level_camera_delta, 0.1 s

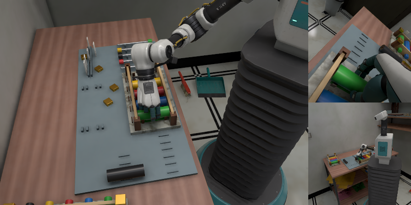R -9 736 638, 0 100 7, 16 7 -98, 34, tips 15 22 125, 24 71 126, 6 71 125, -10 42 56, -22 42 51. Base. Camera 1621, -1 73 68, 100 1 0

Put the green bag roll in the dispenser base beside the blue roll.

R500509501500500500485t501515497i499493499m500493498r500500500l501500501
